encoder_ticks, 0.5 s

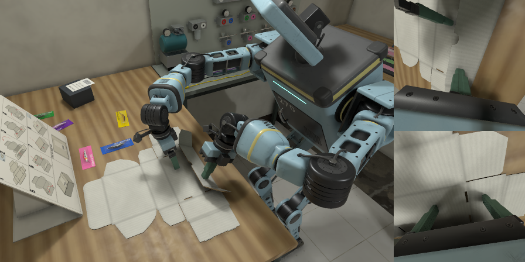R joints 122 13 -96 59 102 -93 47, 598 -97 836, -19 0 -98, -2 -100 0, 104. L joints 124 25 -97 111 63 -82 -2, 533 60 859, 46 -2 -89, -89 3 -46, 0. Torso joints 335. Base. Camera 826 596 1550, -34 -69 -63, -90 44 -1
3437,2197,955,2723,3203,995,2581,104,3463,2335,944,3316,2762,1121,2021,0,335,0,0,2048

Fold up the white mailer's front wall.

3425,2193,935,2712,3212,1011,2556,104,3463,2371,1026,3384,2929,1044,2289,0,335,0,0,2048
